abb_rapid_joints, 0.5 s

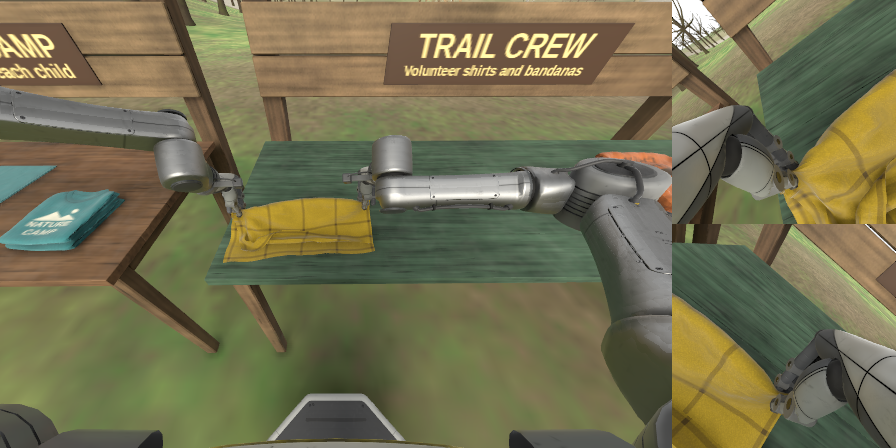R joints 73 49 -76 120 44 -80 86, 640 -82 884, 0 0 -100, 100 9 0, 0, tips 17 40 135, 25 54 136, 9 56 136, -11 51 132. L joints 103 74 -111 111 -116 48 -103, 609 275 885, 0 0 -100, -100 -8 0, 0, tips 17 -40 135, 26 -54 136, 10 -56 136, -11 -51 132. Torso joints 621. Base. Head 0 46. Camera 136 1 1320, 69 0 -72, 0 -100 0
T_ROB_R: MoveAbsJ [72.9,49.4,-75.6,120.2,43.9,-79.6,85.7], vmax, fine, tool0;
T_ROB_R: g_MoveTo 0.0;
T_ROB_R: Set_thumb [16.8,40.3,134.5];
T_ROB_R: Set_index [25.2,54.4,135.6];
T_ROB_R: Set_middle [9.3,56.1,136.1];
T_ROB_R: Set_ring [-11.1,51.2,131.6];
T_ROB_L: MoveAbsJ [102.8,73.7,-110.8,110.7,-116.0,48.2,-103.0], vmax, fine, tool0;
T_ROB_L: g_MoveTo 0.0;
T_ROB_L: Set_thumb [16.7,-40.3,135.3];
T_ROB_L: Set_index [26.3,-54.1,135.7];
T_ROB_L: Set_middle [9.6,-56.0,136.3];
T_ROB_L: Set_ring [-11.0,-51.4,131.6];
Set_torso [620.9];
Set_base [0.0,0.0,0.0];
Set_head [0.0,46.0];

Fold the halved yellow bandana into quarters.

T_ROB_R: MoveAbsJ [73.3,49.8,-75.2,121.7,44.6,-80.8,86.5], vmax, fine, tool0;
T_ROB_R: Set_thumb [22.1,80.2,113.8];
T_ROB_R: Set_index [19.2,31.2,123.5];
T_ROB_R: Set_middle [5.6,43.2,129.2];
T_ROB_R: Set_ring [-11.1,51.1,131.6];
T_ROB_L: MoveAbsJ [103.5,74.6,-110.7,111.9,-115.5,48.9,-103.2], vmax, fine, tool0;
T_ROB_L: Set_thumb [22.6,-82.6,113.3];
T_ROB_L: Set_index [18.0,-30.3,123.7];
T_ROB_L: Set_middle [6.0,-42.8,129.3];
T_ROB_L: Set_ring [-11.0,-51.9,131.5];
